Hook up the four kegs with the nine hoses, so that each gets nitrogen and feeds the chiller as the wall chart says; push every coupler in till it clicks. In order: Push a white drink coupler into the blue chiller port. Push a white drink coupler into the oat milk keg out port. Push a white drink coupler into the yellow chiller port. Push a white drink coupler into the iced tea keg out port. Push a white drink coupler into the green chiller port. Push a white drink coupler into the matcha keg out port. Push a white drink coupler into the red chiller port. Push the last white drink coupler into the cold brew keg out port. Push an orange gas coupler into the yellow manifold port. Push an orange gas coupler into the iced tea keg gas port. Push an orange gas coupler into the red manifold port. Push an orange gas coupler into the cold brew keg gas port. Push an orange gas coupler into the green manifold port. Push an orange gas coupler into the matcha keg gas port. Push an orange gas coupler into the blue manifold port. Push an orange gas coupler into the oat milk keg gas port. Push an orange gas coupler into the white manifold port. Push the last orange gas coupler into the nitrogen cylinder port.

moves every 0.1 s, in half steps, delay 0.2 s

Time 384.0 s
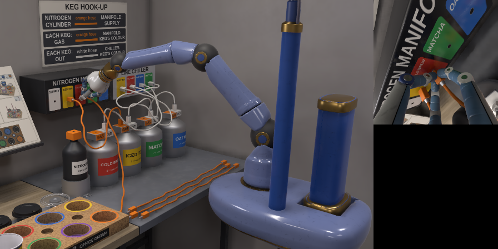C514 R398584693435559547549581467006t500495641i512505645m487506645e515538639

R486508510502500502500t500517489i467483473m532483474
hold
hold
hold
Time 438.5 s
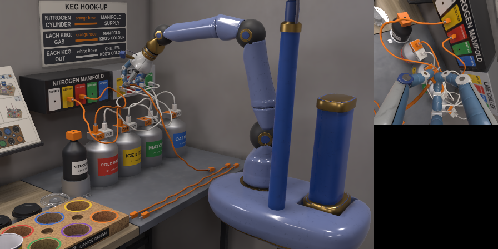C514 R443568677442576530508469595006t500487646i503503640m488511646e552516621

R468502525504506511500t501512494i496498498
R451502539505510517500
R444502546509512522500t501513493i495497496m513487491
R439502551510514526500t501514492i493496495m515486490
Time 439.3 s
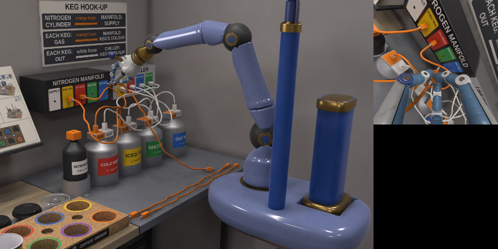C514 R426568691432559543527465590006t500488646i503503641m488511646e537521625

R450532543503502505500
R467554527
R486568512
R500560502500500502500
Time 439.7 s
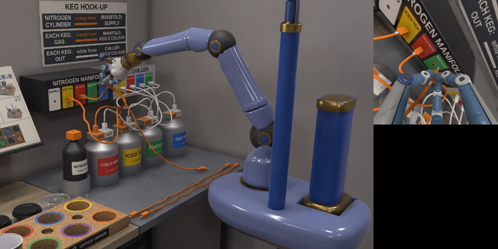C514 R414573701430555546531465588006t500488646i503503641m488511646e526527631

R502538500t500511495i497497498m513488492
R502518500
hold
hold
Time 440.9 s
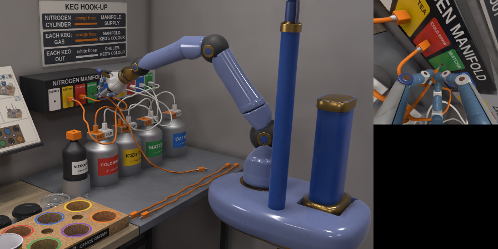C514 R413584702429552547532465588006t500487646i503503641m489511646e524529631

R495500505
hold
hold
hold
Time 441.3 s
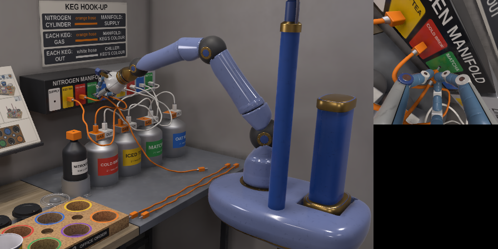C514 R411583704429551549534464587006t500487646i503503641m489511646e522530631

R500498500500502500500
hold
hold
R497500504
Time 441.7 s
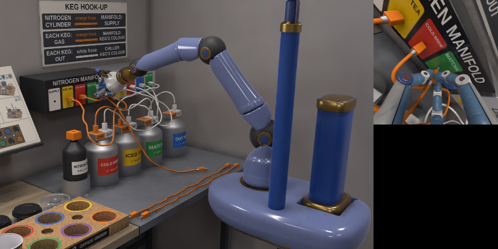C514 R411583704429551549535464587006t500487646i503503641m489511646e522530631

R493500505
R491500507
hold
Rt500513493i495496497m514487491
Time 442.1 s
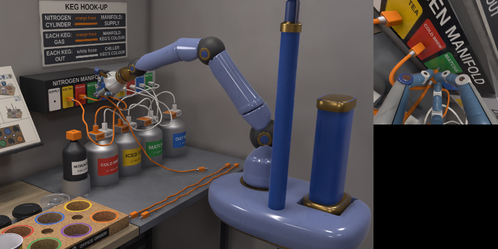C514 R410583704429551549535464587006t500487646i503503641m489511646e520531632

Rt500515492i493495496m516486489
Rt500516491i491494494m518485487
R497500504502502502500t500520488i487492490m523482483
R495502503t500524485i483489486m527480478
R493504505503500505500t500524485i482489485m528479477
R490504509503500505500
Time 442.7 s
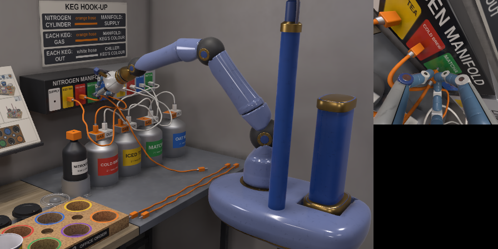C514 R410583705429550550536464586005t500488646i503503641m489511646e520531631

R488506510503500505500
R486506510
R486504512502500502500
R484506514502500502500
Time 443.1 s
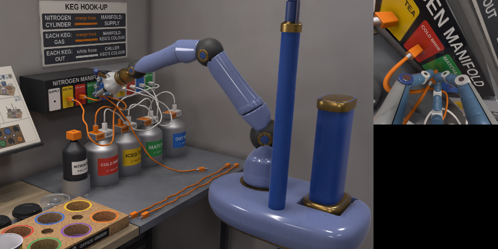C514 R409583705428547551536463586004t500488646i502503641m489511646e519532632

R484506514
hold
hold
R495506505i484489486m528480478
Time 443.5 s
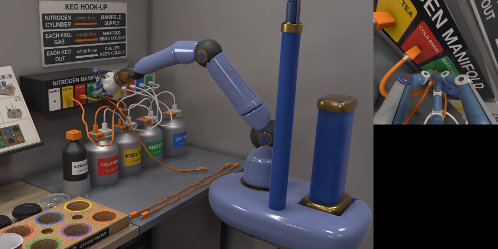C514 R407583706427545551537463585004t500488646i502502640m489511646e518533632

R500506502t500516490i491493492m520484485
Rt500502497i505502501m505493495
R500504502t500491500i515508505m494500500
R507496497t500490501i517509507m491501501
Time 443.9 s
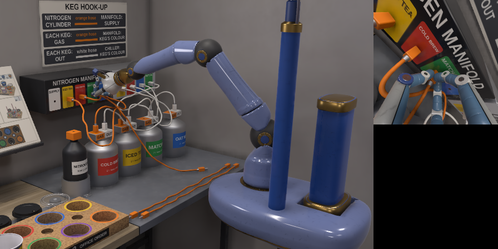C514 R407583706427545551537463585005t500488646i503503641m489511646e518533632

R516484488t500491502i515508506m490501502
R530468479i507504502m492500501
R543456471t500501500i499500500m498499500
R555444462t500505498i493496498m506497498
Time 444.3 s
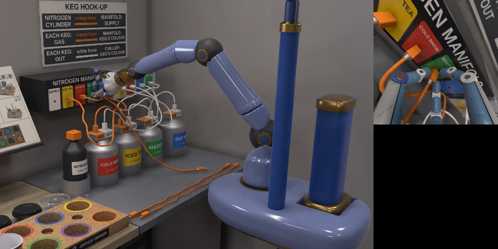C514 R409582705427545551537463585026t500478646i517510646m482511646e520531631

R566436458500500498500t500503499i499499500m502500500
R586458459498498488500t500504499i497498499m504499499
R601486466496496475500t500499501i502501501m499501501
R599502478499492459500
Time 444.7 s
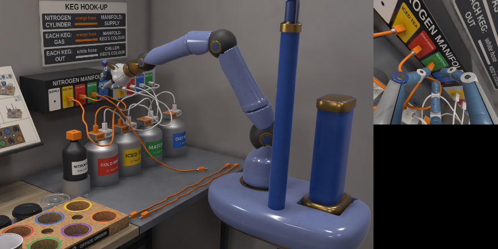C514 R422570697427546551536463585022t500480646i516509646m483510646e536521622

R588504482500488449500i502501501
R580504485499486443500
R577504486499482443500
R577504488501478443500
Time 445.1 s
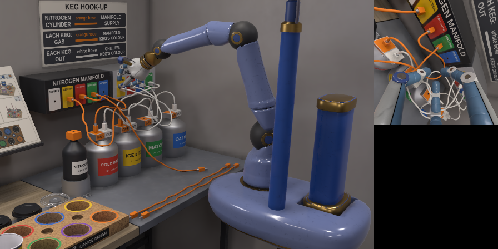C514 R442571692440565546519455587024t500480647i517510647m482510646e548517620

R575506486503476446500
R575506486502474448500
R573506486500472447500
R573504488498470449500
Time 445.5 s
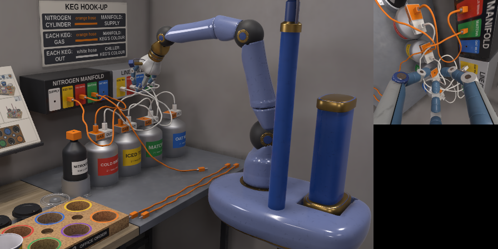C514 R457572689459582540491452587025t500479647i517510647m482510646e551516621

R571506487498468449500
R571506487498468451500
R571506487496466451500
R571508487494464452500
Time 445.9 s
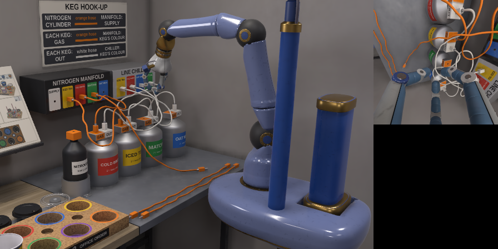C514 R474574686485593534453463580025t500479647i517510647m482510646e552516621

R571512489493464454500
R572522494493462456500
R573534500495458459500
R565550509496456463500
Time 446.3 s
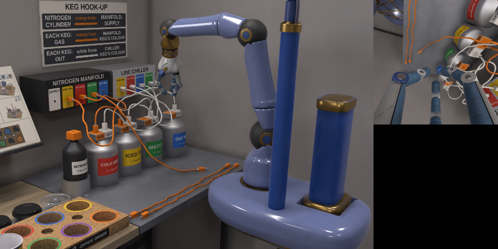C514 R488576683504596529429482568025t500479647i517510647m482510646e553515621

R556564517498454465500
R544578525497452467500
R536582530497452469500
R531584533493456466500
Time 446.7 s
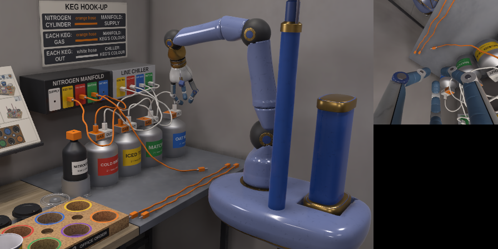C514 R503588685521593531408509538025t500479647i517510647m482510646e555515621

R527584533490460464500
R527584533484464461500
R527582533480466458500e415532525
R529586535478468458500
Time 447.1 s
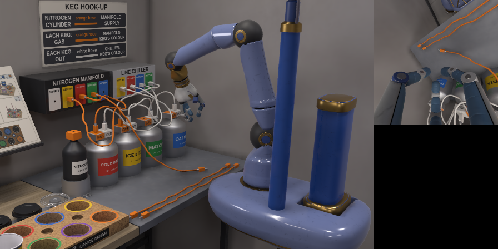C514 R509603691532588534405530510025t500479647i517510647m482510646e548517623

R526592537476472460500
R526602541476474462500
R517610545479478468500
R493612545487486482500
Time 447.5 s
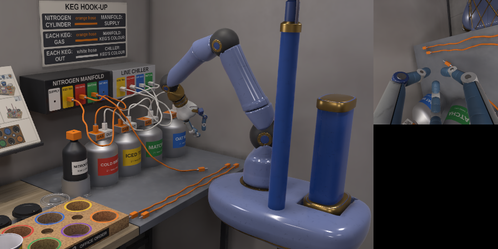C514 R516623699553580529422559479025t500479647i517510647m482510646e525529633

R473606544
R468582533
R472552520
R484522510
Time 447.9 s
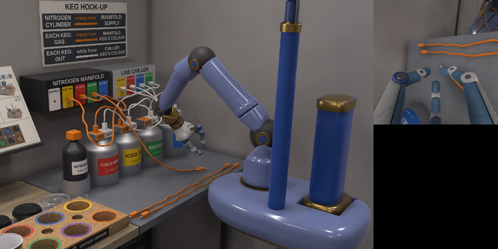C514 R514646709561575527432566468025t500479647i517510647m482510646e510545644

hold
hold
hold
R506508501503502496500
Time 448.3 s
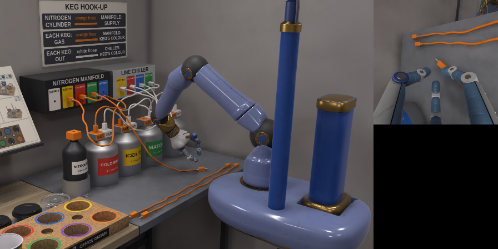C514 R512650711560575527432566468025t500479647i517510647m482510646e509548646

R514520502503504492500
R519528505506504491500
R521528506506504491500
R522530504
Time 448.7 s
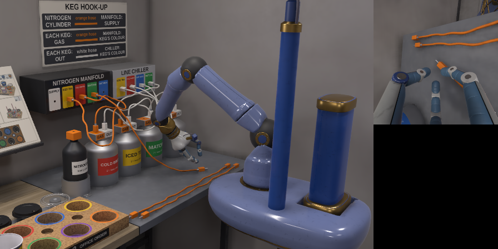C514 R513652711562573528433568470025t500479647i517510647m482510646e507550646

R518532503
R514528502500500498500
R508524501
R502518500
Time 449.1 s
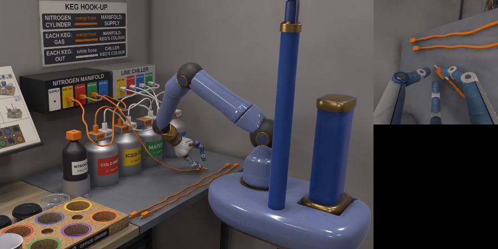C514 R518659712566570528436572473025t500479647i517510647m482510646e504556648

R500514500500500502500
R500508500
R500504500
hold
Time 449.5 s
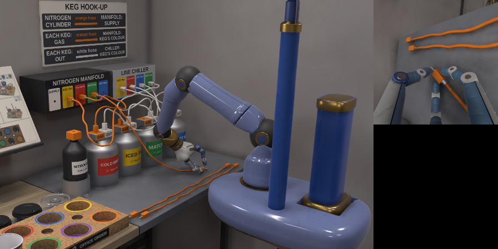C514 R518663712566570528436572473024t500479647i518509647m482510646e503558649

Ri500502500
Ri500503500m500502501
hold
Rt500503500i498501501m502501501
Rt500505500i496500501m504499501
Rt500505500i496499501
Rt500503499i497500499m503499499
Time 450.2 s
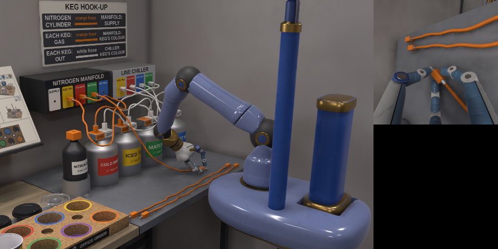C514 R518663712566570528436572473022t500481647i517508646m483508646e503558649

Rt500506497i492497496m509496496
Rt500501500i498501500m502501500
Rt500499501
R500492500t500499500i496499498m504499498
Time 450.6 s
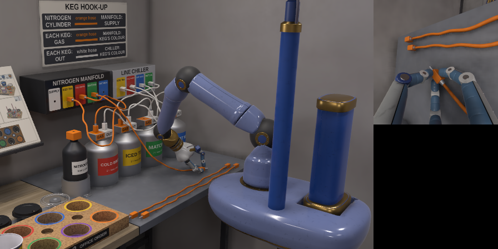C514 R518663712566570528436572473013t500487645i515507646m486506646e503558649

R500484500t500505497i490496495m510496495
R500472500t500511495i484492491m516492491
R500462500t500512494i481491489m519491489
R500460500
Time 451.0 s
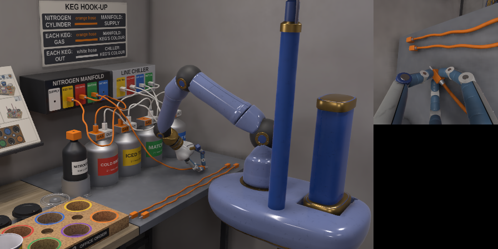C514 R518660712566570528436572473011t500489644i514506646m487505646e504556648

R500464500t500507496m519492489
R500470500
R502476500i481493489
R502484502
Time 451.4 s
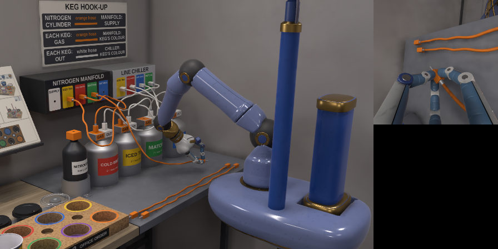C514 R518653712566570528435571473009t500490644i514505646m487505646e507551646

hold
Rm519493489
hold
R500496498
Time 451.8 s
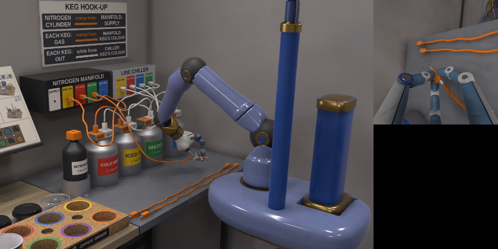C514 R518651712566570528436571473009t500490644i514505646m487505646e507550646

R499472494i480494489
R496444489503502505500
R496418485512508516500
R497404481518514527500m520493489
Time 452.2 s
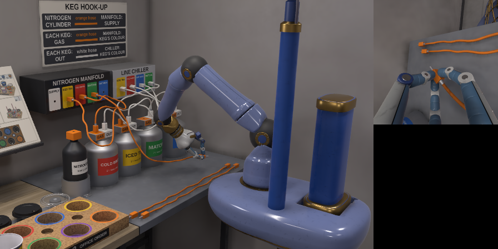C514 R518645711565571528435571474009t500491644i513505646m487505646e510546644

R497402479521518534500
R497408481521520536500
R496416485519520535500t500506497
R498422486517520535500m520494488
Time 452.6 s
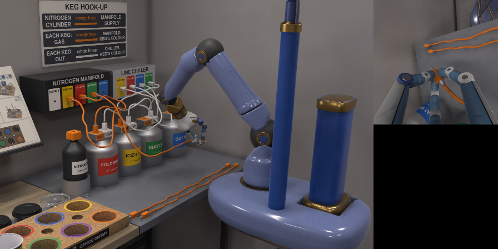C514 R517626707551580532418556491009t500491643i513505646m487505646e525529634

R498424486516522537500i480494488
R498424486514524537500
R498422486511526534500i479495488
R496418485507530532500
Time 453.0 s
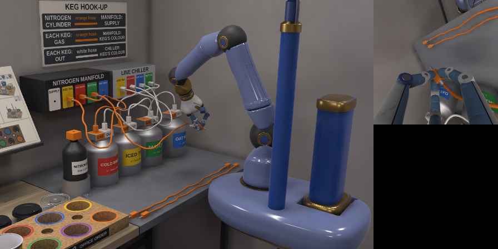C514 R516610704533587536406532511009t500491644i513505646m487505646e542519627

R492414487501534529500
R485414490498538526500
R468426499499536528500m521494488
R450440508501534531500
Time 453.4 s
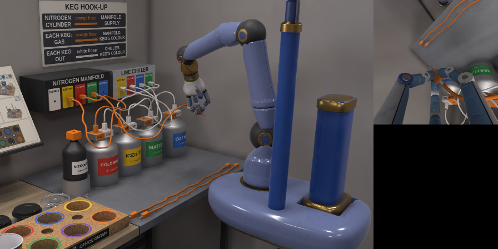C514 R514593701522592532407510534009t500491644i513506645m487505646e554515624

R441458517503530533500
R436472520506526535500i479496489
R436480522508522540500
R436482522507520542500t500505497
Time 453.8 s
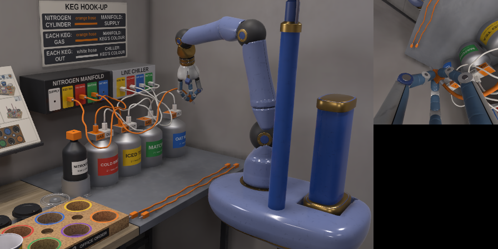C514 R502583704507595531417488554009t500491643i513506646m487506646e552516625

R435482524509520542500m520495489
R433482524509518542500
R429482523511514542500t500505498
R425484524511510542500m521495488
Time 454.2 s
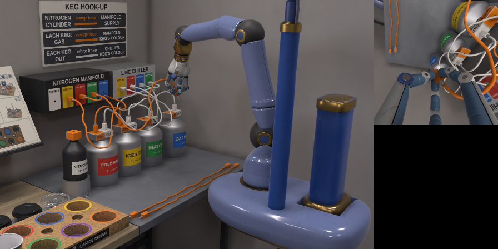C514 R488579709484592537433463564009t500491643i513506646m487506646e552516625

R414490529513504534500
R408496532512500524500i479496488e448516510
R423504526
R449508516505498505500t500504498
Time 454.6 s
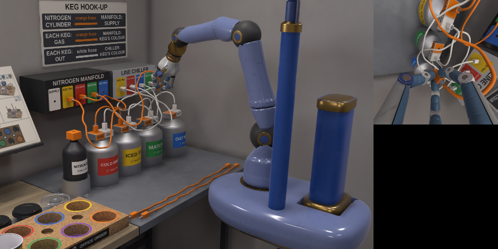C514 R470577715466583545447444563009t500491644i513506646m487506646e545518627

R478506509
R493502503i478496488
R498500500
hold
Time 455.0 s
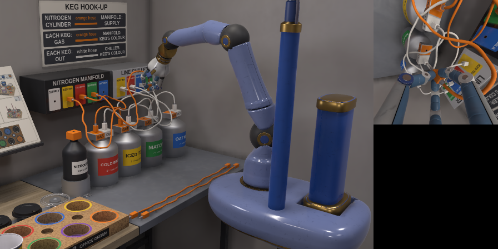C514 R463578717464581546448441562009t500491644i513506646m487506646e540520628

hold
hold
hold
Rt500503498
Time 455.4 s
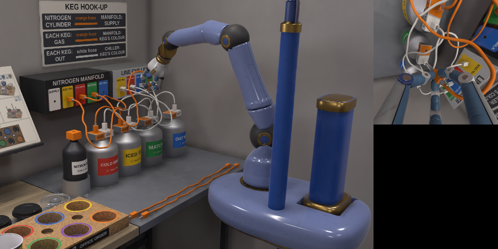C514 R463578717464581546448441562009t500491644i513506646m487506646e540520628

hold
hold
Rt500503499
Ri478497488
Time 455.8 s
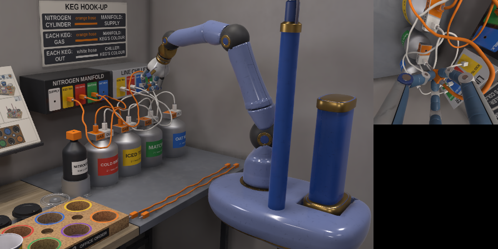C514 R463578717464581546448441561009t500490643i513506646m487506646e540520628

R500504512
R497508528
R494516548
R492522562500500502500
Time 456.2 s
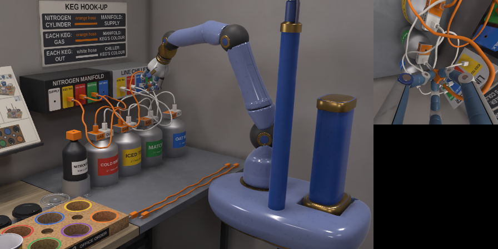C514 R463579720464581546448441562009t500490644i513506646m487506646e538521630

R493536558
R496552540
R499566520
R501572506
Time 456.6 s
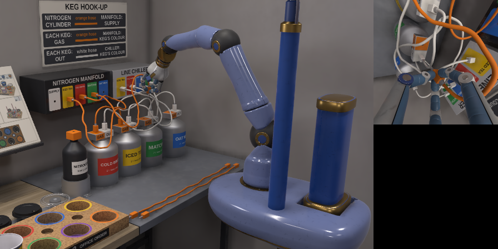C514 R461586730463581546448441562009t500491644i513506646m487506646e532525637

R500566502
R500556500t500502499
R495538495t500509495i482491489m519491489
R486518488
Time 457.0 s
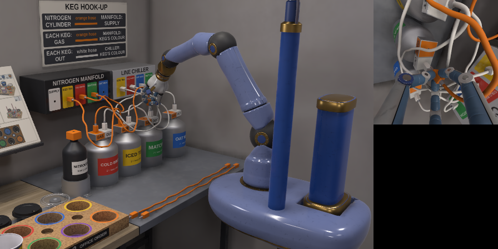C514 R461599731463580546448441561009t500491644i513506646m487506646e530527639

R476504484m519491489
R475500482
R482500487
R491498492
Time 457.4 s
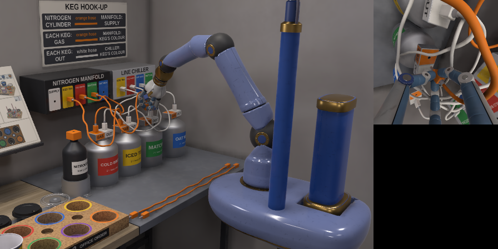C514 R458602729463580546448441562009t500491644i513505645m487505646e529528639

hold
hold
hold
R498500500
